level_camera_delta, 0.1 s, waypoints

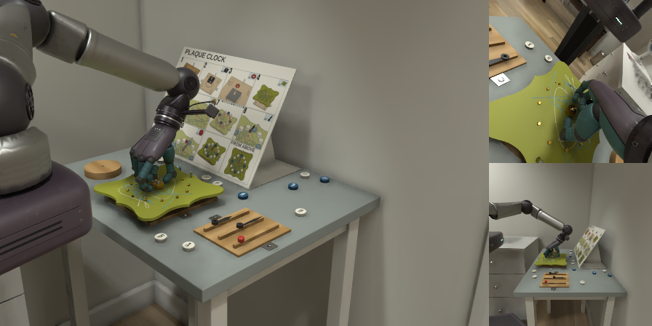R -181 473 1036, 0 100 0, -53 0 -85, 24, tips 17 20 106, 16 75 108, 6 44 74, -10 41 66, -22 39 59. Base. Camera 507, 1 37 93, 100 -2 0

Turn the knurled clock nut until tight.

R500500501500435500499t499500500i499501500m500500499r500500500l501500499 B500500500
